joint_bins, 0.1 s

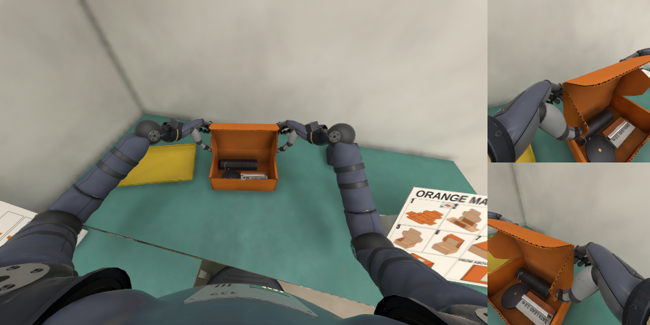R joints 28 18 -13 101 54 -69 16, 589 -82 190, 1 62 -79, 94 27 22, 67, tips 15 6 124, 21 89 125, 4 88 125, -13 88 122, -27 90 109. L joints 31 47 -29 106 68 -48 29, 576 163 189, 7 -61 -79, -96 17 -21, 68, tips 15 -5 124, 21 -88 126, 4 -88 125, -12 -89 122, -27 -89 109. Torso joints 726. Base. Head 5 52. Camera 126 6 630, 62 5 -78, 8 -100 0

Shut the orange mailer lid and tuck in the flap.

122 129 128 131 128 131 127 177 128 128 128 128 128 128 128 128 128 128 128 128 128 128 128 121 130 128 132 125 132 129 179 128 128 128 128 128 128 128 128 128 128 128 128 128 128 128 128 128 128 128 128 128
